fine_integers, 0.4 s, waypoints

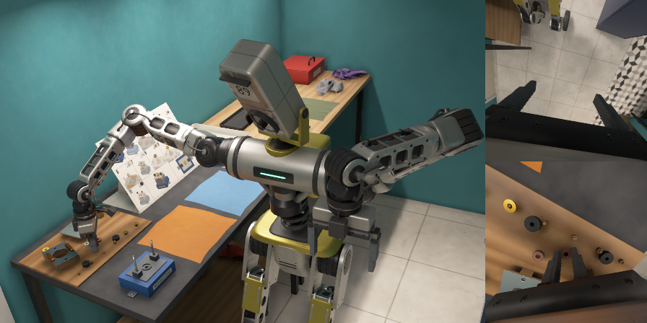R 274 -578 28, 0 0 -100, 76 65 0, 20. L 364 269 335, 0 0 -100, 0 100 0, 110. Base. Camera 1102 480 970, -76 -44 -47, -47 88 -7
27383,-57771,2832,13197,28509,46,2019,36396,26939,33516,-10,31406,3,11000,0,0,0

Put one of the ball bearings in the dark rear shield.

27535,-56854,7725,12432,28823,43,1435,36381,26963,33516,-9,31405,-2,11000,-15,-1,0
